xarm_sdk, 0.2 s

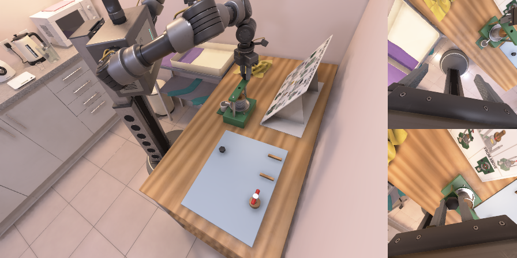R 571 -74 206, 0 0 -100, 54 -84 0, 28. L 367 122 413, 0 0 -100, 0 -100 0, 110. Camera 484 -844 766, -19 63 -76, 98 7 -19
right.set_servo_cartesian([571.0, -74.5, 205.8, -180.0, -0.1, 32.7])
right.set_gripper_position(218)
left.set_servo_cartesian([367.1, 121.7, 413.4, -180.0, 0.1, 0.1])
left.set_gripper_position(850)

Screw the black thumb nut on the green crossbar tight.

right.set_servo_cartesian([571.1, -74.4, 205.8, -180.0, 0.0, 13.7])
right.set_gripper_position(152)
left.set_servo_cartesian([367.3, 121.5, 413.2, -180.0, 0.1, 0.1])
